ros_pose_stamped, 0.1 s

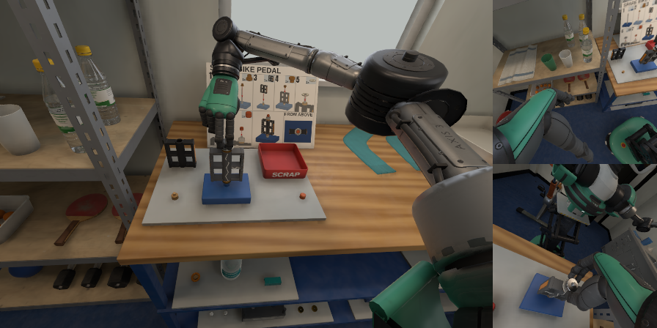R 517 -208 1028, 0 1 -100, -83 56 1, 21, tips 14 26 125, 25 63 126, 6 63 125, -10 43 56, -22 42 51. L 401 346 1208, -31 -29 -91, -95 13 29, 96, tips 15 12 123, 21 -106 124, 4 -106 125, -13 -107 122, -28 -104 102. Base. Head -28 32. Camera 143 -42 1289, 67 -40 -63, -47 -88 7
right_pose: {position: {x: 0.5166, y: -0.2075, z: 1.0279}, orientation: {x: -0.469, y: 0.883, z: 0.003, w: 0.000}}
right_gripper: {position: 0.0214}
right_thumb: {thumb_x: 0.0142, thumb_y: 0.0264, thumb_z: 0.1247}
right_index: {index_x: 0.0246, index_y: 0.0626, index_z: 0.1256}
right_middle: {middle_x: 0.0056, middle_y: 0.0629, middle_z: 0.1253}
right_ring: {ring_x: -0.0103, ring_y: 0.0430, ring_z: 0.0562}
right_little: {little_x: -0.0221, little_y: 0.0419, little_z: 0.0511}
left_pose: {position: {x: 0.4015, y: 0.3463, z: 1.2082}, orientation: {x: 0.660, y: -0.719, z: -0.001, w: 0.218}}
left_gripper: {position: 0.0960}
left_thumb: {thumb_x: 0.0150, thumb_y: 0.0120, thumb_z: 0.1231}
left_index: {index_x: 0.0211, index_y: -0.1057, index_z: 0.1242}
left_middle: {middle_x: 0.0040, middle_y: -0.1062, middle_z: 0.1253}
left_ring: {ring_x: -0.0125, ring_y: -0.1069, ring_z: 0.1215}
left_little: {little_x: -0.0281, little_y: -0.1044, little_z: 0.1022}
base: {forward: 0.0000, left: 0.0000, turn_left: 0.000}
head: {pan: -0.490, tilt: 0.551}

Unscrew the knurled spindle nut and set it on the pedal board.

right_pose: {position: {x: 0.5164, y: -0.2083, z: 1.0285}, orientation: {x: -0.382, y: 0.924, z: 0.003, w: 0.000}}
right_gripper: {position: 0.0233}
right_thumb: {thumb_x: 0.0143, thumb_y: 0.0260, thumb_z: 0.1243}
right_index: {index_x: 0.0241, index_y: 0.0630, index_z: 0.1255}
right_middle: {middle_x: 0.0056, middle_y: 0.0649, middle_z: 0.1253}
right_ring: {ring_x: -0.0106, ring_y: 0.0425, ring_z: 0.0560}
right_little: {little_x: -0.0215, little_y: 0.0414, little_z: 0.0514}
left_pose: {position: {x: 0.4008, y: 0.3458, z: 1.2086}, orientation: {x: 0.660, y: -0.719, z: -0.001, w: 0.217}}
